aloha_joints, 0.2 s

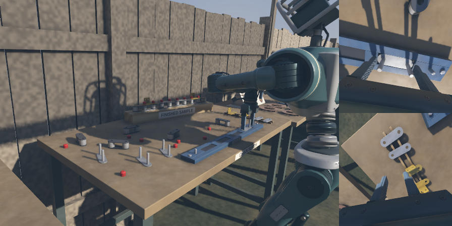R joints 96 82 -97 102 -89 90 -140, 397 -452 141, -1 0 -100, 35 94 -1, 40. L joints 78 -9 -98 89 -102 83 99, 316 -138 38, -1 -1 -100, -1 -100 1, 92. Torso joints 422. Base. Camera -195 1091 417, 64 -73 -25, -75 -66 3
[1.362, -0.155, -1.706, 1.554, -1.773, 1.454, 1.722, 0.84, 1.681, 1.438, -1.685, 1.783, -1.556, 1.574, -2.444, 0.36, 0.422, 0.000, 0.000, 0.000]

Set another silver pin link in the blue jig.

[1.364, -0.154, -1.703, 1.553, -1.770, 1.456, 1.720, 0.84, 1.681, 1.438, -1.685, 1.783, -1.556, 1.574, -2.444, 0.36, 0.422, 0.000, 0.000, 0.000]
